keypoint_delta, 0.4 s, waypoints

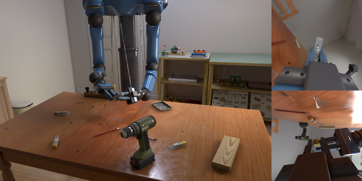R -154 479 1275, 57 37 -73, 71 22 67, 26. L -117 461 1245, -72 -23 -66, -22 -82 52, 16. Base. Camera 1367, -1 32 95, 100 3 0

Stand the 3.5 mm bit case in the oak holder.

R490518503524464506505457487 L500500500504513491497487508
